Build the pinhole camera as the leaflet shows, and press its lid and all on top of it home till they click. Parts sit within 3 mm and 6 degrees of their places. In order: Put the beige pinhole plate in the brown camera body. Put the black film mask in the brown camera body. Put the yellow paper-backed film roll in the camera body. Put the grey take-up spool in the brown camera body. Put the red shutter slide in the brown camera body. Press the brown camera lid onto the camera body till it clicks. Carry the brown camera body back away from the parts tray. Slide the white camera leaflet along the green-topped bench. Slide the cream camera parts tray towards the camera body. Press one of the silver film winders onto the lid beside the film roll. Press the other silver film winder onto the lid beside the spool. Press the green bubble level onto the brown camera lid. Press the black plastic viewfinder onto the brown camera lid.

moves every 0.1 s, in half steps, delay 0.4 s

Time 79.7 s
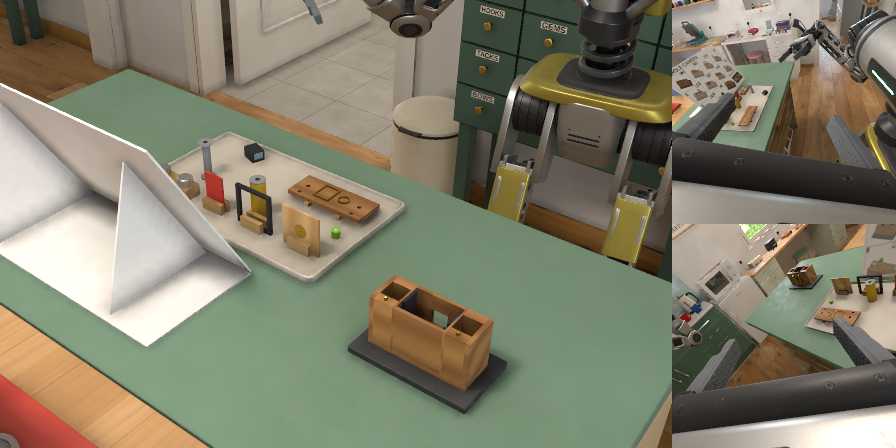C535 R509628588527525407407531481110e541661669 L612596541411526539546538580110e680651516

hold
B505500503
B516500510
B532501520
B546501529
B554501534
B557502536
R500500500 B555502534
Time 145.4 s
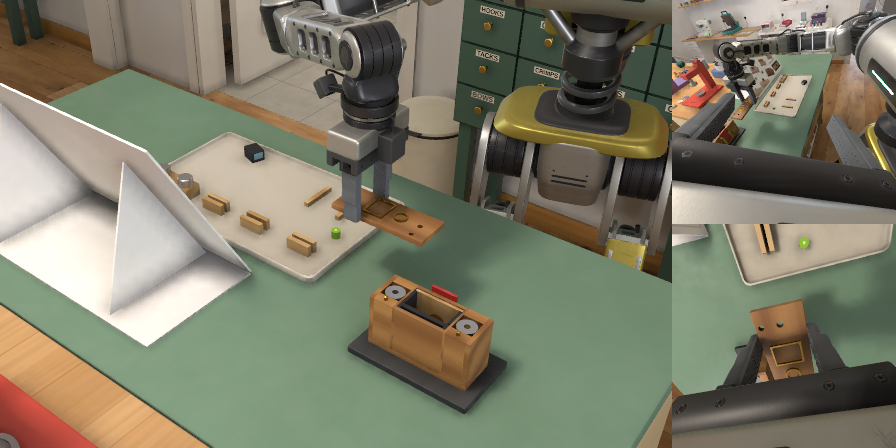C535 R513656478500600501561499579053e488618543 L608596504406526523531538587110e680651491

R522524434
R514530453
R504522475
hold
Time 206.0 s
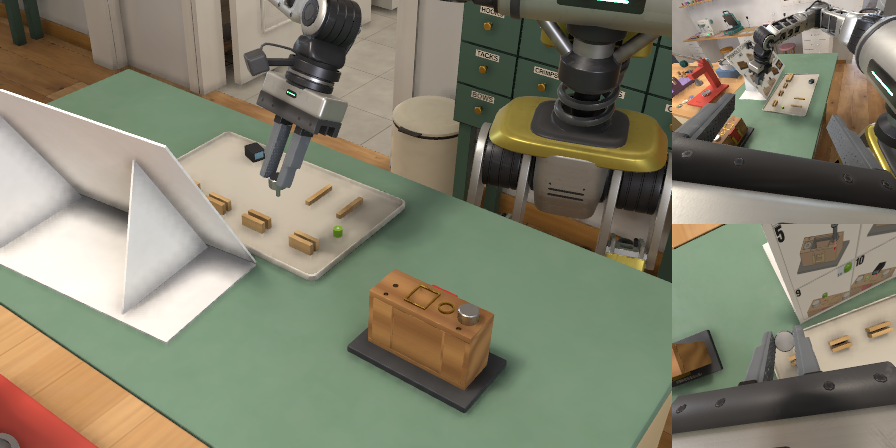C535 R484650485467589467429499570022e473601572 L604596494406526523532538587110e676651481

R578498419500470500500
R573502423500472500500e532492424
R566508431500474500500e531496435
R553522447498478499500e528502447
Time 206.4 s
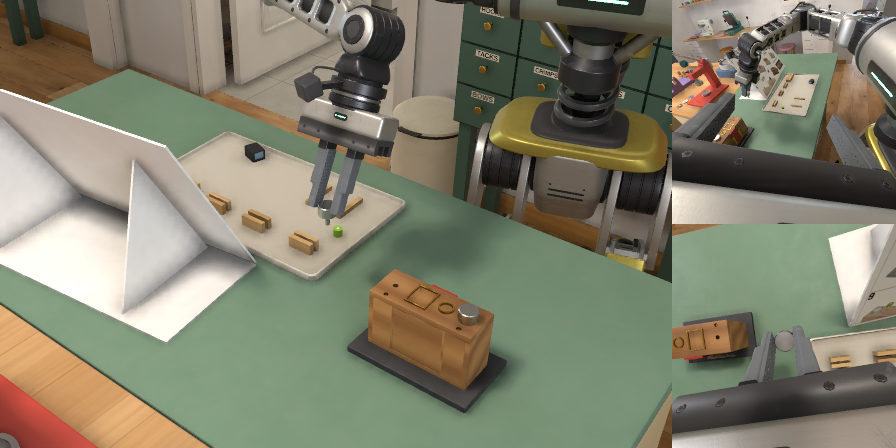C535 R501650468475589461415500553022e476598553 L604596494406526523532538587110e676651480

R538530464498484499500e518514467
R518522480e509512484
hold
hold
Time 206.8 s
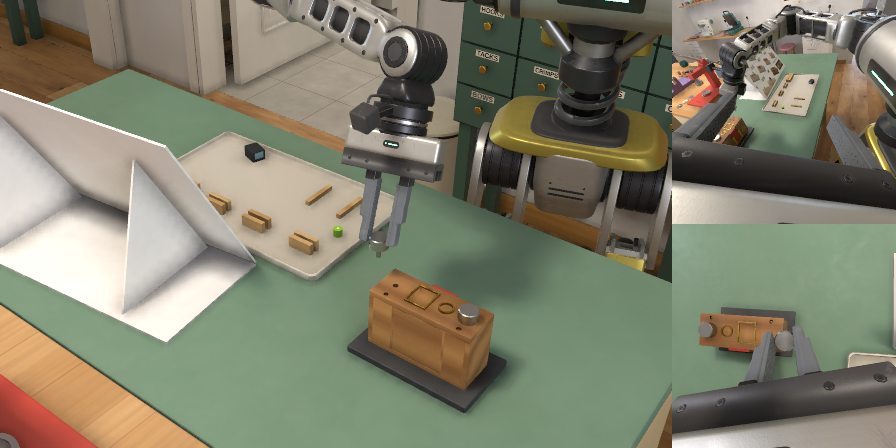C535 R516651452484589457406500535022e483597536 L604596494406526523532538587110e676651481

hold
hold
hold
R499500502
hold
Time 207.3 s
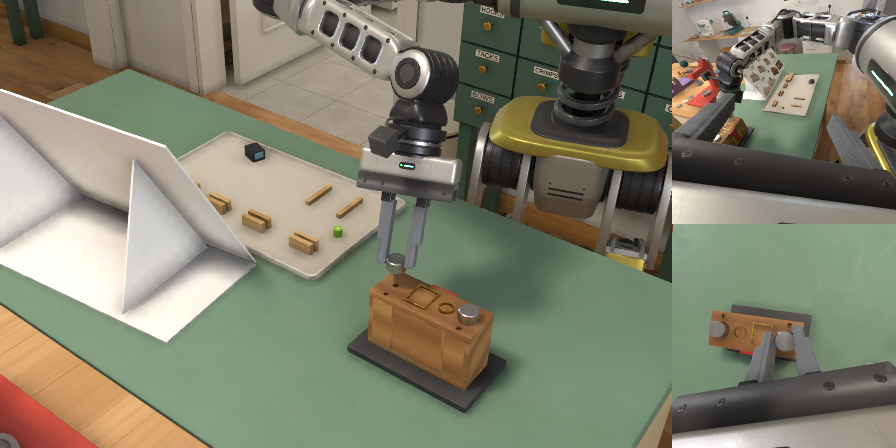C535 R520654448486589456405500530022e486599531 L604596494406526523532538587110e676651481

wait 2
R500502500
R500506500
R500508500
R502508501
R502508501
R500508500
R500508500
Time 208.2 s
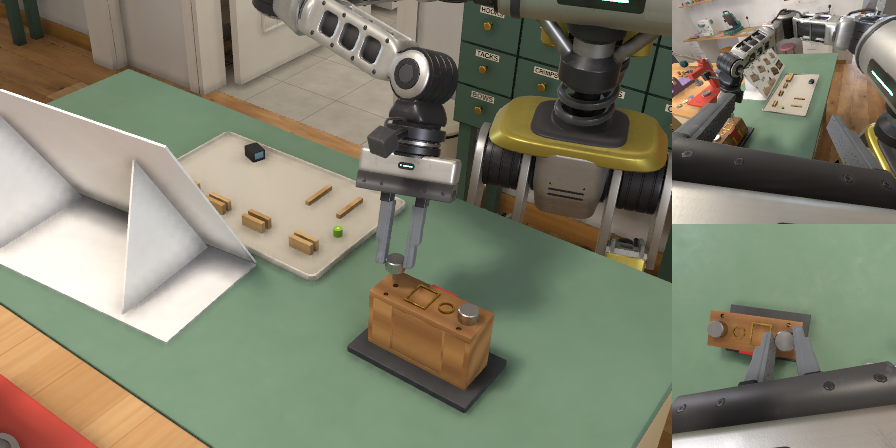C535 R520655449486589456405500530022e485599531 L604596494406526523532538587110e676651481

R500508500
R500508500
R500510500
R500514500
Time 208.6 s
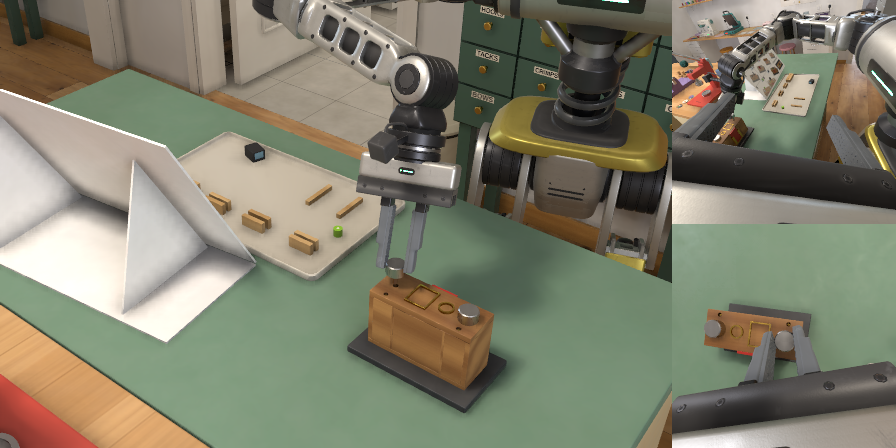C535 R520657449486589456405500530022e485600531 L604596494406526523532538587110e676651481

R500510500
R500510500
R500510500
R500510500
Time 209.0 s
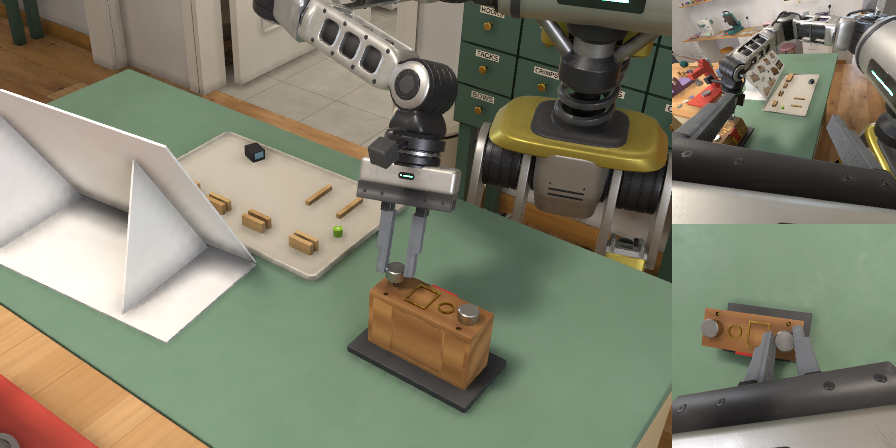C535 R520658449486589456405500530022e485601531 L604596494406526523532538587110e676651481

hold
hold
R499508502
R499516502
